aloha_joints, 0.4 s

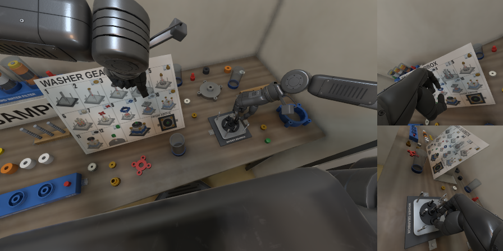R joints 100 83 -120 117 111 -42 -41, 340 -292 71, -9 5 -99, 49 87 0, 0, tips 15 36 124, 16 56 126, 7 43 70, -9 41 62, -21 39 56. L joints 118 22 -98 124 81 -99 123, 378 58 263, 0 -1 -100, -91 -42 0, 6, tips 17 -32 106, 18 -62 108, 6 -44 75, -10 -40 66, -22 -39 59. Torso joints 312. Base. Head -12 59. Camera 70 -16 566, 48 -11 -87, -21 -98 0
[2.064, 0.389, -1.708, 2.158, 1.415, -1.729, 2.149, 0.06, 0.017, -0.032, 0.106, 0.018, -0.062, 0.108, 0.006, -0.044, 0.075, -0.010, -0.040, 0.066, -0.022, -0.039, 0.059, 1.741, 1.445, -2.095, 2.038, 1.933, -0.725, -0.719, 0.00, 0.015, 0.036, 0.124, 0.016, 0.056, 0.126, 0.007, 0.043, 0.070, -0.009, 0.041, 0.062, -0.021, 0.039, 0.056, 0.312, 0.000, 0.000, 0.000, -0.208, 1.027]

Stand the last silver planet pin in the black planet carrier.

[2.064, 0.389, -1.708, 2.158, 1.415, -1.729, 2.149, 0.06, 0.017, -0.032, 0.107, 0.018, -0.062, 0.108, 0.006, -0.043, 0.074, -0.010, -0.040, 0.066, -0.021, -0.039, 0.059, 1.734, 1.445, -2.098, 2.035, 1.933, -0.717, -0.727, 0.00, 0.015, 0.038, 0.124, 0.016, 0.053, 0.125, 0.007, 0.043, 0.071, -0.010, 0.041, 0.062, -0.021, 0.039, 0.056, 0.312, 0.000, 0.000, 0.000, -0.208, 1.027]
